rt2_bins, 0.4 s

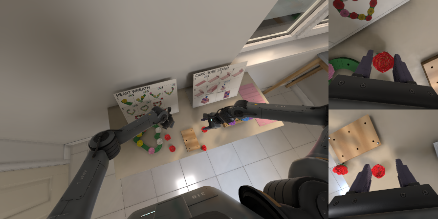R 317 -344 107, 7 29 -95, 97 -24 0, 57. L 410 -101 47, 14 -12 -98, -63 -78 0, 46. Base. Camera 214 -16 893, 35 -10 -93, -28 -96 0

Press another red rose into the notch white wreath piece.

0 128 128 128 128 128 128 102 101 163 158 129 128 167 157 128 128 128
